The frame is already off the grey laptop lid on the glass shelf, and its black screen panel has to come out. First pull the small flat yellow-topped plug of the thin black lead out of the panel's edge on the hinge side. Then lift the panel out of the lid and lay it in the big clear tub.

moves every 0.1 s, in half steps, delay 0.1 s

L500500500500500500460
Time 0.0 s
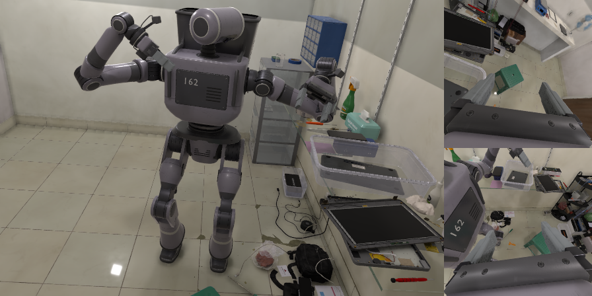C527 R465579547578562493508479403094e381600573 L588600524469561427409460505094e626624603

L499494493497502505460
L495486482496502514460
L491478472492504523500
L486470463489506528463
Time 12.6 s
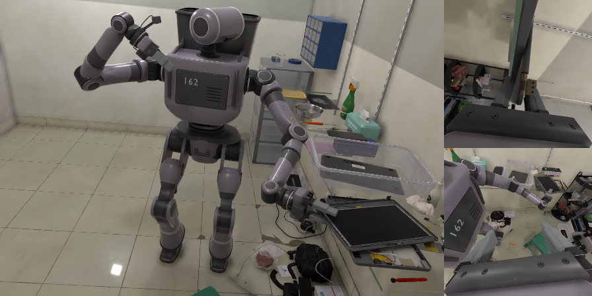C527 R465579547578562493508479403094e381600573 L604658457585499447500400500030e584635549

L500506500
L500504500500500500500
hold
hold
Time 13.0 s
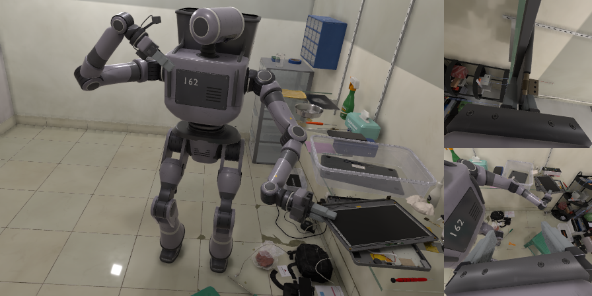C527 R465579547578562493508479403094e381600573 L604659457585499447500400500010e583635548

hold
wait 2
R482502492505504494460 L497492496501500498500
R462504482508508488460 L494482493502500496500
R441506475511514481460 L490468489503500495500
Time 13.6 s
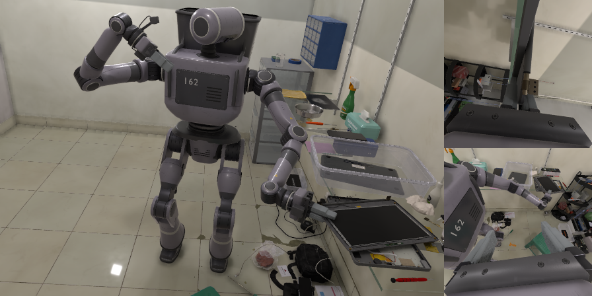C527 R462579546580560493505481402094e380601574 L603658457585500447500400499010e583635548

R432506471515516478500 L484460486503500493500
R425510467516520475460 L475456484502500490500
R423514462516522475477 L463462480502502490500
R425520463518524475500 L447466477502504492500
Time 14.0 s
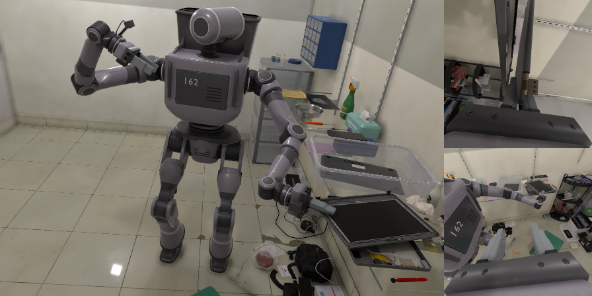C527 R448581540587547487490491401054e373609582 L599651454585499447497400497010e582632546

R431524463517526477500 L436470477501508494500e467484480
R435532463516528479500 L423472475501516494500
R438534462516528479500 L417472475501524494500
R442536464516528481500 L409474473500530496500
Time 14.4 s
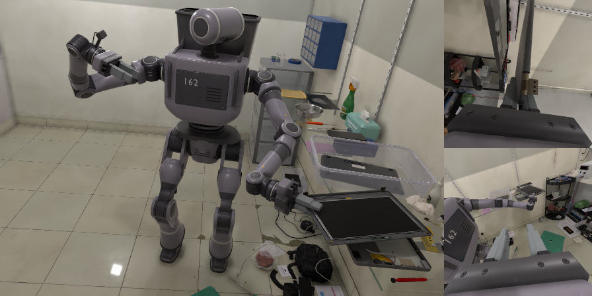C527 R434587532591534475471507405038e367616594 L585646448580498440494400496010e575629542

R442540464515530483500 L402472474499536497500
R445538466515532483500 L398474477499538497500
R446534468517532482500 L399474479500538496500
R449532472517530482500 L399478486500536496500
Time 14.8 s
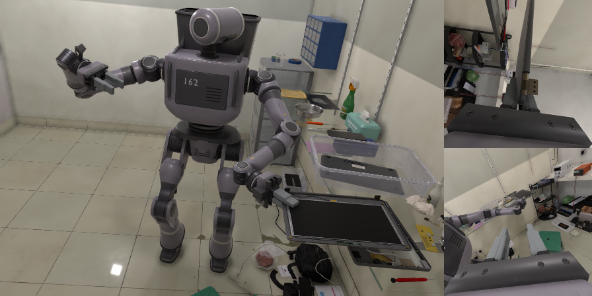C527 R422595525587526459453522415038e364621604 L565641443562499422494400497010e574628542

R448528474517530483500 L400480493499536497500e497490496
R449526476518530484500 L398482497499538497500e501490498
R451522477519530482500 L400482502499538497500e499492497
R454520481519528482500 L400484506497538496500e497496496
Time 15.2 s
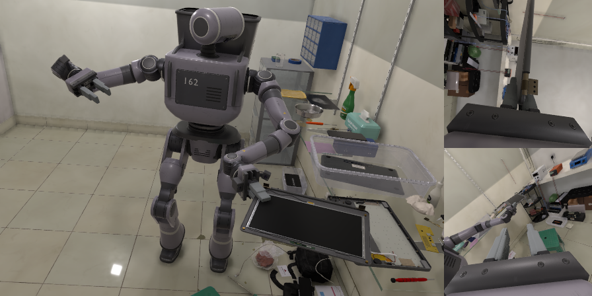C527 R411600519579522443440539431038e361621613 L543637441538500407493400498010e574627541

R455516483518528484500 L398484510496538498500e495494496
R455514483520528485500 L397486512498538499500
R456512486521528483500 L398486514499536497500
R455514488521530483500 L398486521497538496500
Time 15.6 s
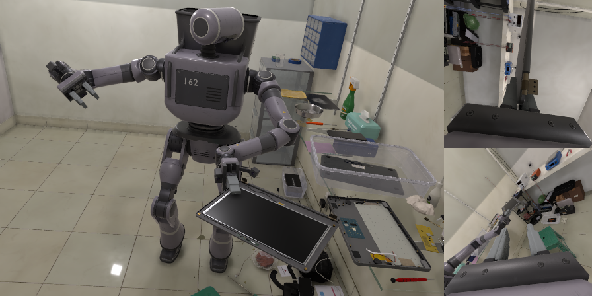C527 R402604515569522431433556451038e360618620 L522635443511500401493400499010e573626540

R455512488521530483500 L400488526496538498500
R457510489521528483500 L404488530498538499500
R457508489521528483500 L405488533498538499500e494490495
R460510490518526486500 L411488540496536498500e495492496
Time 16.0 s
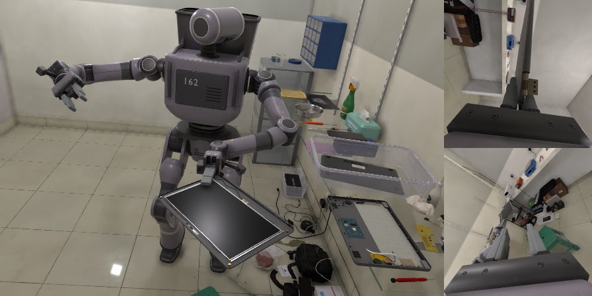C527 R392607513556526421433570475038e358613625 L501633448482501402492400500010e572625540

R466508493515522487500 L413488545496536500500e495496497
R472506494513518491500 L415488549496538500500e496498498
R478504496511514492500 L418486552496538500500e495496497
L423490557498536499500e496496498
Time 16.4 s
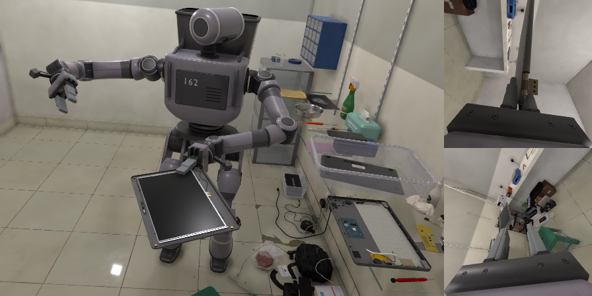C527 R385608511546530417437577493038e357609627 L482631458456501410493400503010e571623539

R496502500 L423488561497538501500e494500499
L426488565496538500500e494502499
L428488568496536500500e491506500
L430488573497536501500e489506499
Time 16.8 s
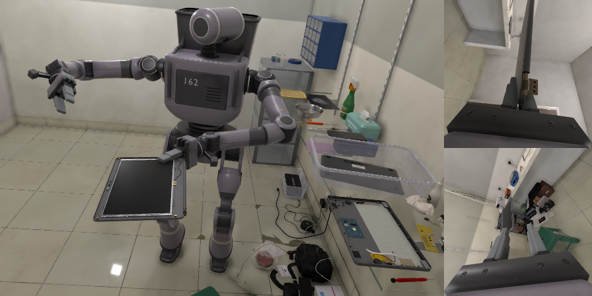C527 R384608511545531416438578495038e357609627 L468630469435501424494400504010e570622538

L434488575496538503500e488510501
L438488572496536503500e487508500
L441488570496534503500e482512500
L445488567496532503500e479514501
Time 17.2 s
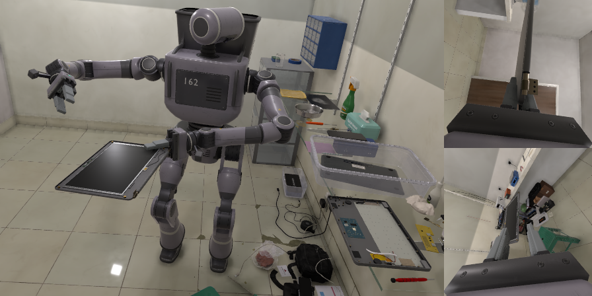C527 R384608511545531416438578495038e357609627 L452628486415501447496400505010e568622538

L452490561496528503500e479518503
L457492555496524503500e479518503
L460492552497524501500e479518503
L466492544499522502500e479516503
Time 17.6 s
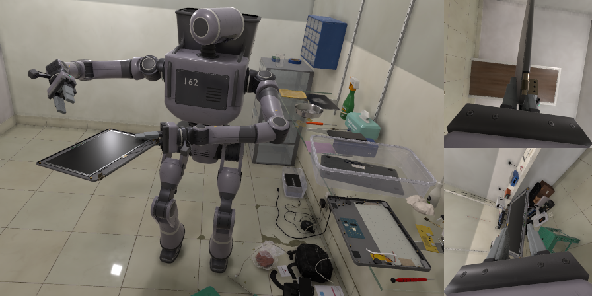C527 R384609511545531416438578495038e357609627 L442627499406501466497400506010e563623538

L471490537498518504500e480518506
L474494532496514505500
L478494529495512506500e481518507
L484494519495508506500e490516507
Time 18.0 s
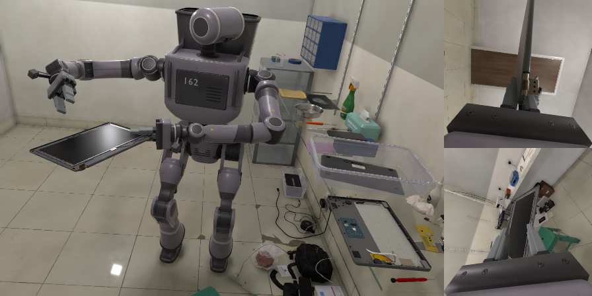C527 R384608511545531416438578495038e357609627 L436626506402500479498400506010e559624538

Le497514505
hold
L502498501498500504500
hold
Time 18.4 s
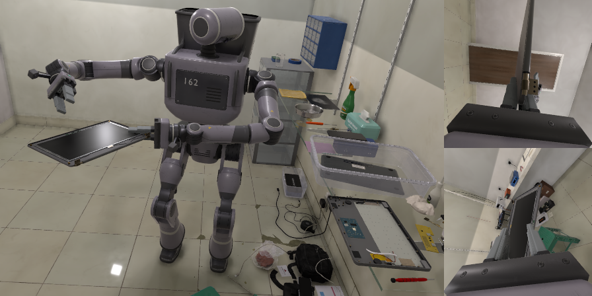C527 R384608511545531416438578495038e357609627 L435625508402499480500400507010e558625538

hold
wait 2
L500494500
hold
hold
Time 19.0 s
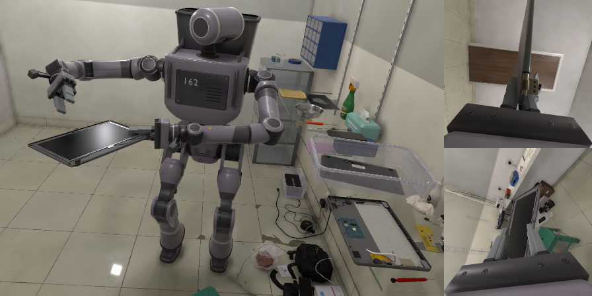C527 R384608511545531416438578495038e357609627 L435625508402499480500400507010e558625538

hold
R503506499501502494500
R505514498500502485500
R504520497500502480500
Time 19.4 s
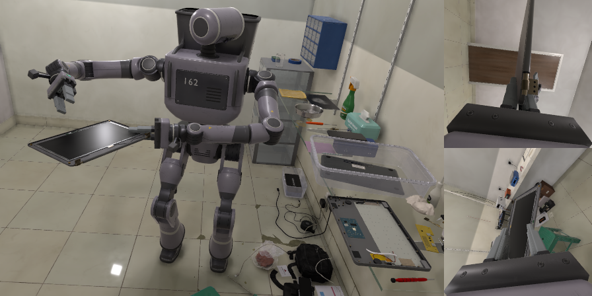C527 R384609511545530416439579495038e357609627 L435625508402499480500400507010e558625538

R504522497500504476500
R506526496498504471500
R506528496499504469500
R504532495498504466500
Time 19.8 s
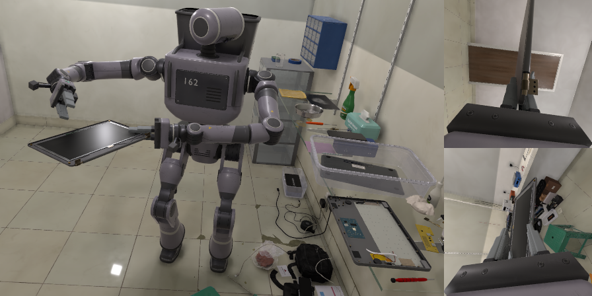C527 R386614510548522415454589496038e358611629 L435625508402499480500400507010e558625538

R504534495499506464500
R507536494500506462500
R507534494499504464500
R508534493498504466500
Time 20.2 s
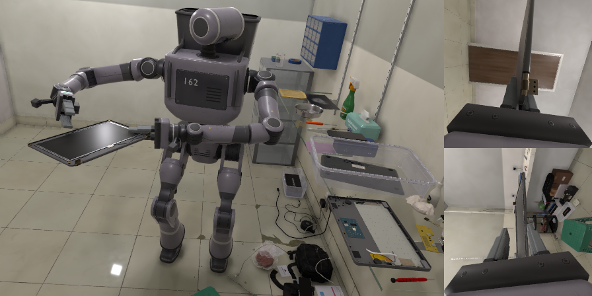C527 R387621509548509413478597497038e359619629 L435625508402499480500400507010e558625538

R509530486499504469500
R520516467499502479500
R526504453
R528498449
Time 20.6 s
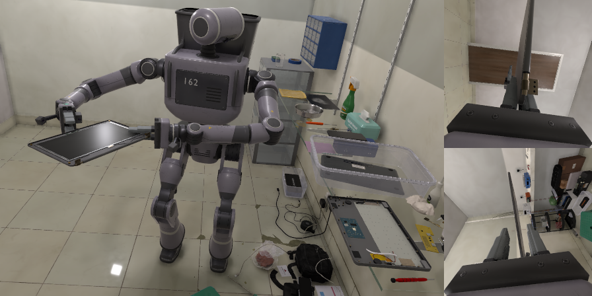C527 R389626505547498412499600497038e364631626 L435625508402499480500400507010e558625538

R524498458
R519498469
R513498477
R508498488
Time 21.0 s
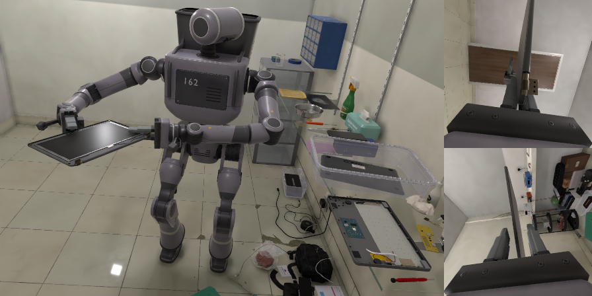C527 R394626496547497412499600496038e365633617 L435625508402499480500400507010e558625538

hold
R500500500
R500500500
R500500500501500498462
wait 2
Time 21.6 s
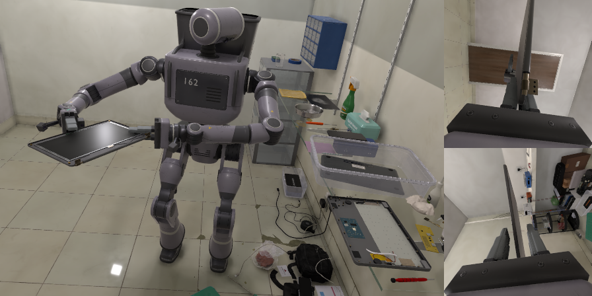C527 R395626494547497412499600496038e366633615 L435625508402499480500400507010e558625538

hold
hold
hold
hold
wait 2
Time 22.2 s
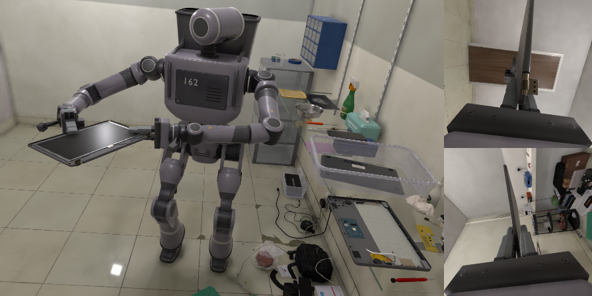C527 R395626495547497412500600497009e365632615 L435626508402499480500400507010e558625538

L500496500497500505500
hold
hold
L499494502497500505500
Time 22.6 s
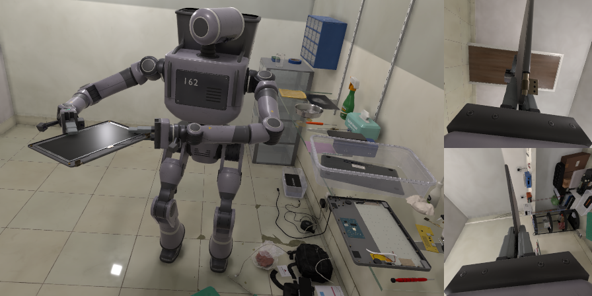C527 R395626494546497411499600497010e365632615 L435626508402499480500400507010e558625538

hold
hold
L500500500499500502522
L500502500
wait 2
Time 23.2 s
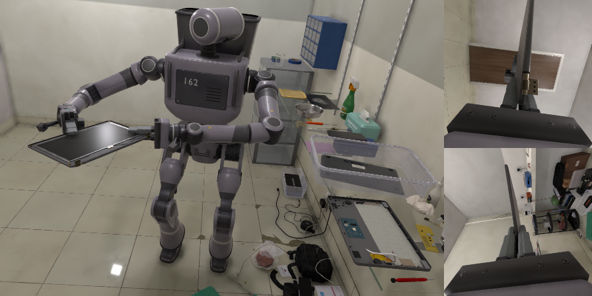C527 R395626495546497412500600497010e365632615 L435626508402499480499400506010e558624538

hold
hold
hold
hold
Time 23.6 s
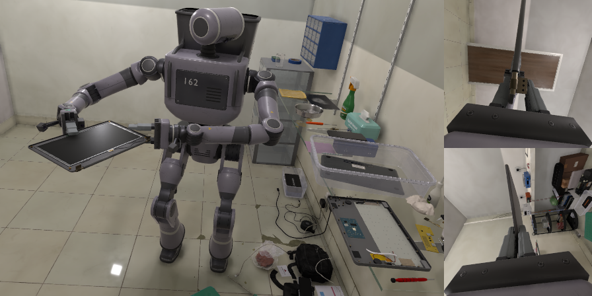C527 R395627495547498412499600497010e365632615 L435626508402498480501400507032e558626538

hold
hold
L502504501
hold
hold
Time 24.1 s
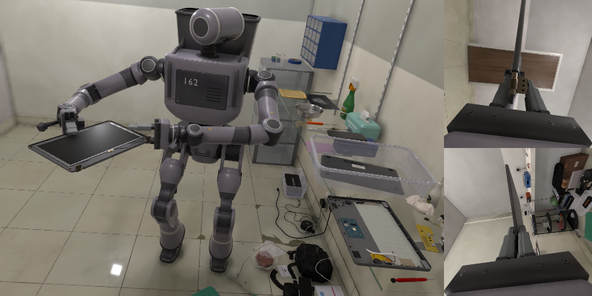C527 R395626495547498412499600497010e365632615 L435626508402498480501400507032e558626538

hold
L522502515503498499500
L547502526504498500500
L572502531504498502500
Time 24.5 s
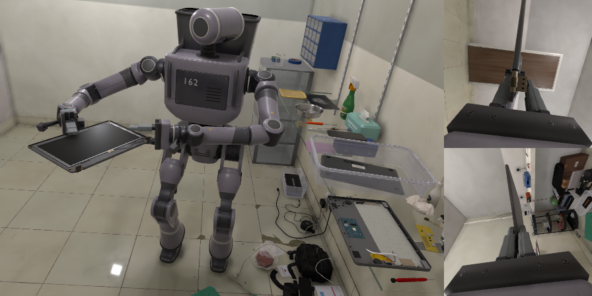C527 R395626495547498412499600497010e365632615 L436626509402498480501400506032e560627539

R502498501 L583496525499500502500
R504498502 L589484508489506504500
R510498502 L587466490480512506500
R526500506499498497500 L581458478471516506500
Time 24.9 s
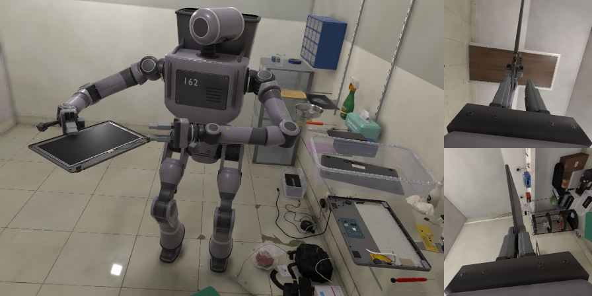C527 R395626495547498412499600497010e365632615 L453625513402497480502400508032e576628542

R540504510497496496500 L573454477466518506500
R547504513498494495500 L559460481464518501500
R545504512498494495500 L545472488467518496500
R545502512500494496500 L536480495467518491500
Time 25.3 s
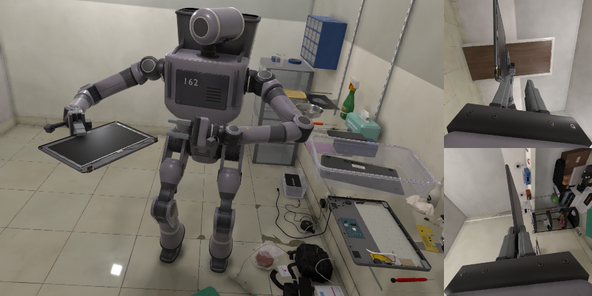C527 R402627496548497413500600497010e366633616 L468617509401491494507405529032e587622544

R548504511499494497500 L529486498467518489500
R548502511497494496500 L526490501467518487500
R546504510498494495500 L522494504469516486500
R545504512500492496500 L521496503469516486500
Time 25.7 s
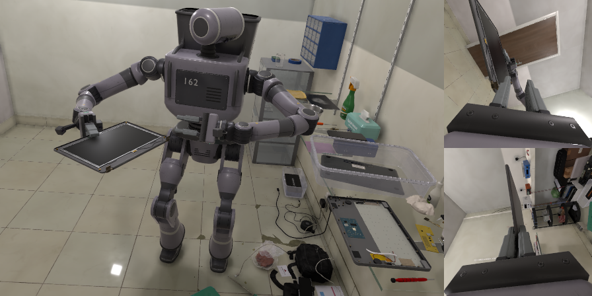C527 R412628499552496415501600496010e366634616 L475613508400498508506414550032e590614543

R545502512500494496500 L520500505470516484500
R546502510498494495500 L518500504468516483500
R548504511497494496500 L518502504469516481500
R546504510499494497500 L518502504471516482500
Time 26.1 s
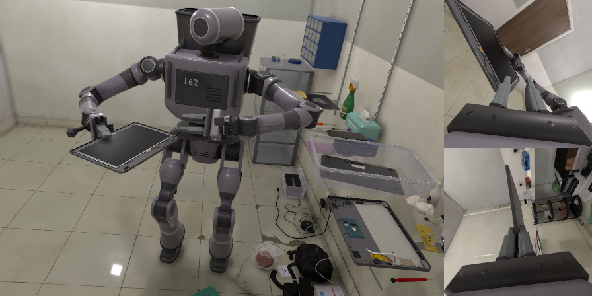C527 R421630501556495417503600497010e367636615 L479613509403513519503427568032e590607542

R546502510500494496500 L518502504472516480500
R546502510498494495500 L517506501470516479500
R547502513498494495500 L517506501470516479500
R547504513500494496500 L517508501473516478500e492462498
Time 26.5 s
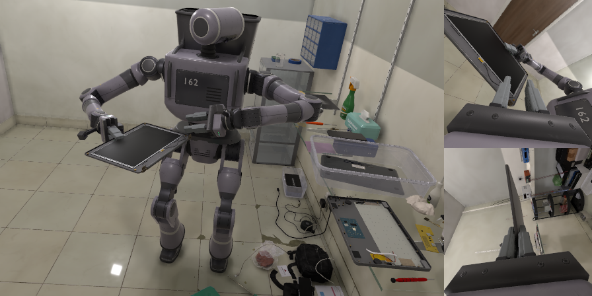C527 R431631503559494419505600496010e368637613 L483614509408531525503443582032e589600541

R546502510500494496500 L519506502473516478500e492462498
R546504510498494495500 L520506500473516478500e490466498
R548502511497494496500 L519506498473518478500e489468499
R548504511499494497500 L519510498473518477500
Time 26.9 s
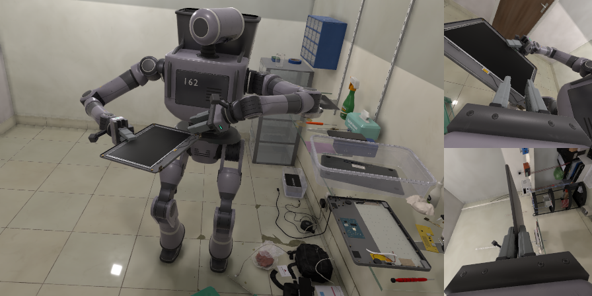C527 R440632506562493422507600497010e370639611 L487615510418550527506460592032e587593541

R546502510500494496500 L521508497473516478500
R545502512498494495500 L521506497473516478500
R547502513498494495500 L521506497473516477500
R546504510500494496500 L522506495473516477500
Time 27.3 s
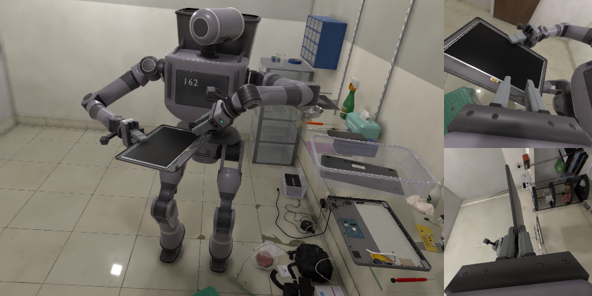C527 R449633508564492424508600497010e372641608 L490617509429565525511476596032e585587541

R548502511500494496500 L523508493475516477500
R546502510 L523506493477516478500
R538500509500496496500 L519506491479514479500
R532500508500496496500 L517506492483512483500
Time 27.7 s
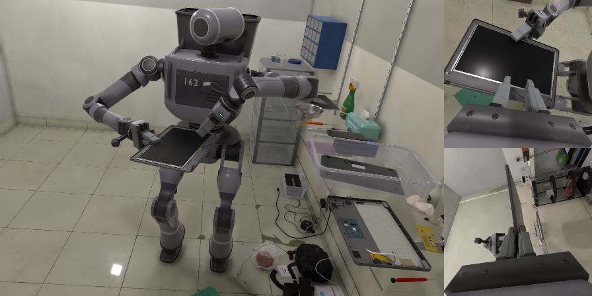C527 R460635510567491426510599497010e375642604 L496618508445582518521493597032e582582541

R525500507499496497500 L513504495486510487500
R515498505
R505498503499498497500 L502500501
L502500501
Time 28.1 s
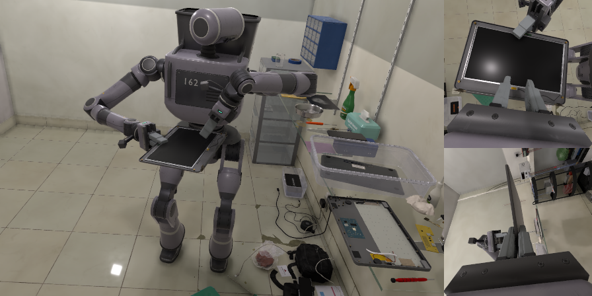C527 R465635512569491428510599497010e376643602 L498619506455588513528500596032e581579542

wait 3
R500496500
hold
hold
R502496501
hold
hold
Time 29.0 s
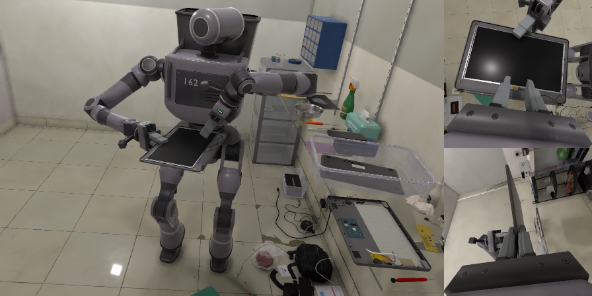C527 R465635512569491428510599497010e376643602 L499619506454588513528500596032e581579542

L500512500501500503500
L499526497502500505500
L500534496503498508500
L503532495503498508500
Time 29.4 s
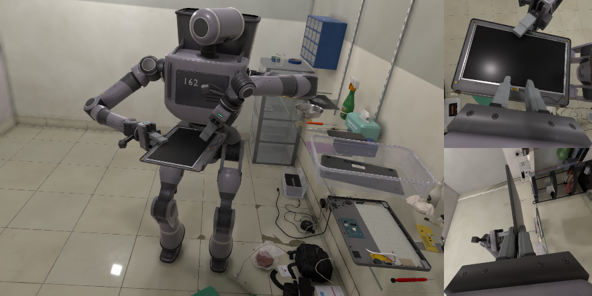C527 R465635512569491428510599497010e376643602 L498622506452587514527500596032e582581541

L502530496503500508500
L501528498
L500524500e504508500
L502518501e504500502
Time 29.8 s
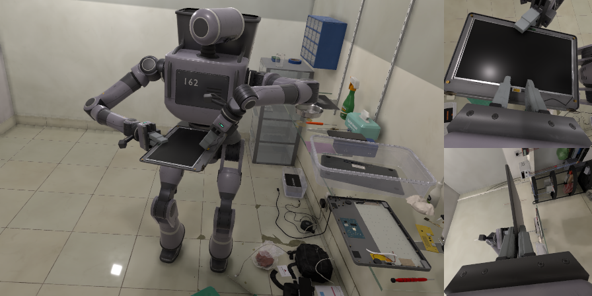C527 R465635512569491428510599497010e376643602 L499629505449584515527499596032e584586541

L502514501
L501512498
hold
hold
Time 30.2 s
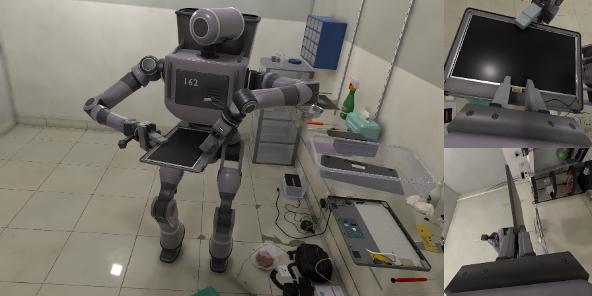C527 R465635512569491428510599497010e376643602 L499632505449584515527499596032e584586541

hold
L499500502500498500468
hold
hold
hold
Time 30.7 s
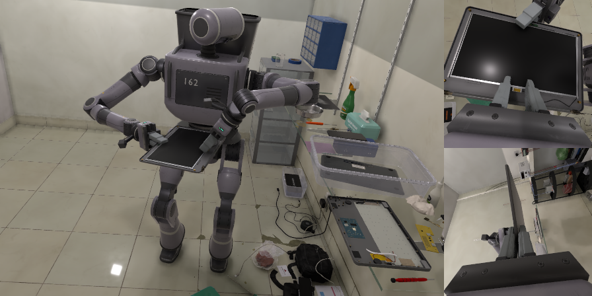C527 R465635512569491428510599497010e376643602 L499632505448584514526500596032e585586541

hold
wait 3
L505500498
L510500498
L515500496
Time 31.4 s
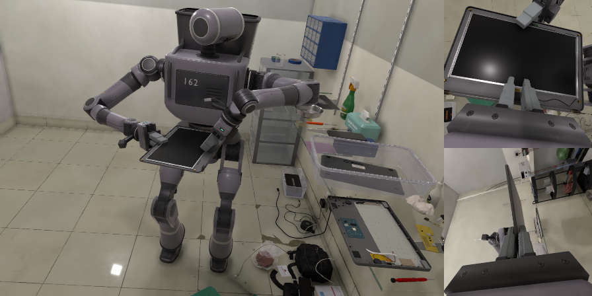C527 R465635512569491428510599497010e376643602 L499631505448584515526500596019e585586541

L517500497
L520500494
L524502491
L525502489
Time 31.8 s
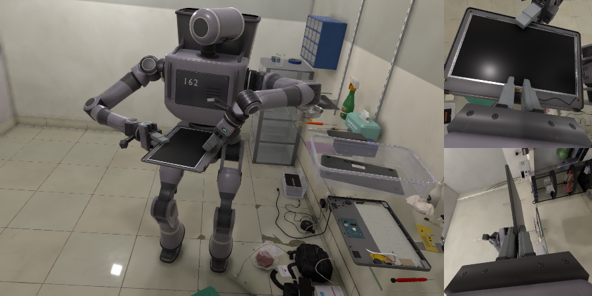C527 R466635512569491429510599497010e376643601 L501631505447584515527499596019e586587542

L519498493
L512498497
L516500494
L515500496
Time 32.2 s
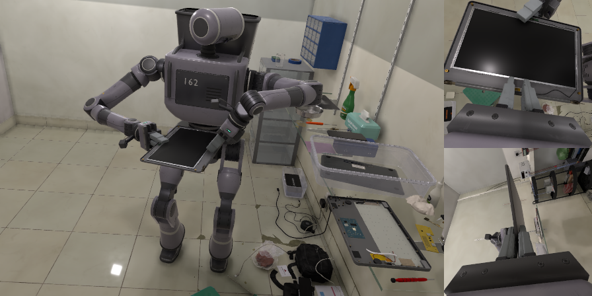C527 R466635512569491428510599497010e376643601 L504631504448584515527499596019e588587542

hold
hold
hold
L501500503
L493500510
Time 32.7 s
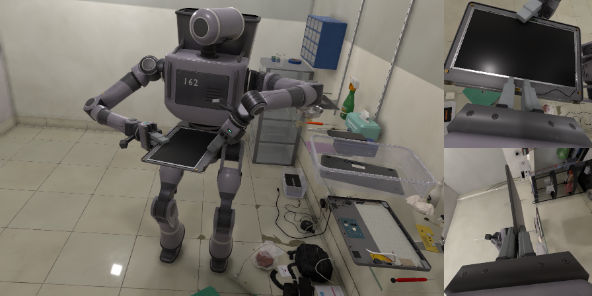C527 R466635512569491429510599497010e377643601 L505631504447584515527499596019e589587543

L493500523
L498498532
L505498531
L505498527
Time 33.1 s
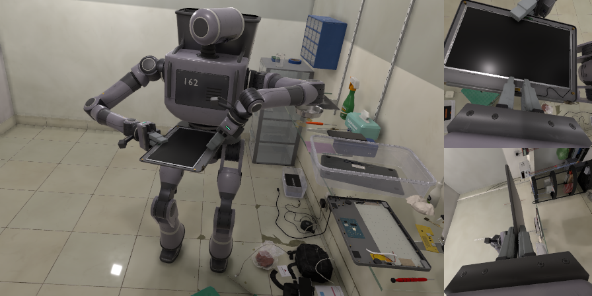C527 R465635512569491428510599497010e376643602 L504631509449585514526500597019e590587543

hold
hold
L500500500
hold
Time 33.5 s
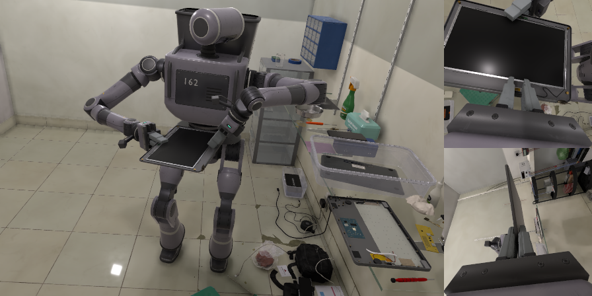C527 R465635512569491428510599497010e376643602 L505631511448584515526499596019e592586545

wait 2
L500500500500500500529
hold
L500498500
hold
